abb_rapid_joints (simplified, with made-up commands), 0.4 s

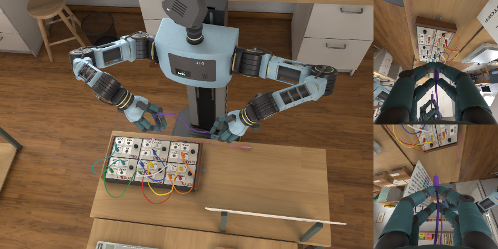R joints 117 35 -80 83 131 -79 -114, 470 -15 381, 6 67 -74, -99 11 2, 1, tips 19 -7 131, 19 10 132, -19 7 131, -19 -5 131. L joints 133 74 -104 115 -48 72 62, 420 172 299, 21 -64 -74, 95 31 1, 0, tips 19 4 131, 19 -7 131, -19 -8 130, -19 11 131. Torso joints 646. Base. Camera 962 290 1383, -45 -19 -87, -26 96 -8
T_ROB_R: MoveAbsJ [117.5,34.7,-80.3,83.3,130.9,-79.0,-114.4], v10, fine, tool0;
T_ROB_R: g_MoveTo 1.3;
T_ROB_R: Set_thumb [18.8,-7.4,131.2];
T_ROB_R: Set_index [18.6,10.1,132.0];
T_ROB_R: Set_middle [-18.6,6.6,130.6];
T_ROB_R: Set_ring [-18.6,-4.6,130.7];
T_ROB_L: MoveAbsJ [133.2,73.6,-103.8,115.4,-47.7,71.8,62.2], v10, fine, tool0;
T_ROB_L: g_MoveTo 0.0;
T_ROB_L: Set_thumb [18.7,4.2,131.0];
T_ROB_L: Set_index [18.6,-6.8,131.2];
T_ROB_L: Set_middle [-18.6,-7.7,130.3];
T_ROB_L: Set_ring [-18.6,10.6,130.6];
Set_torso [646.1];
Set_base [0.0,0.0,0.0];

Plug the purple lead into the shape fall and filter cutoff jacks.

T_ROB_R: MoveAbsJ [123.0,33.2,-76.4,75.4,135.4,-89.2,-115.1], v200, fine, tool0;
T_ROB_R: g_MoveTo 0.0;
T_ROB_R: Set_thumb [18.8,2.8,126.5];
T_ROB_R: Set_index [18.6,-6.0,124.3];
T_ROB_R: Set_middle [-18.6,-5.7,124.6];
T_ROB_R: Set_ring [-18.6,8.0,124.0];
T_ROB_L: MoveAbsJ [123.3,68.0,-108.1,124.7,-53.4,55.8,60.1], v300, fine, tool0;
T_ROB_L: Set_thumb [18.7,-4.3,126.7];
T_ROB_L: Set_index [18.6,6.6,124.8];
T_ROB_L: Set_middle [-18.6,3.5,124.7];
T_ROB_L: Set_ring [-18.6,-1.3,125.6];
Set_base [0.0,0.1,0.0];
